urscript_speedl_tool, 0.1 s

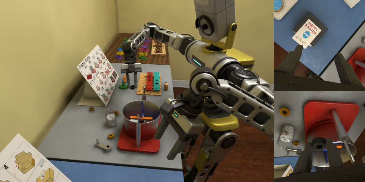R -25 521 922, 9 90 -43, 98 -1 19, 26. L 78 406 382, -37 92 -7, -39 -8 92, 64. Base. Camera 705, 0 52 86, 100 0 0

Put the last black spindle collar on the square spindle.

speedl(in_tool([-0.234, 0.031, 0.047, -0.04, -0.02, -0.06]), a=5) # right
rq_move(217) # right
speedl(in_tool([0.000, 0.000, 0.000, 0.00, 0.00, 0.00]), a=5) # left
rq_move(106) # left
set_base([0.000, 0.000, 0.00])
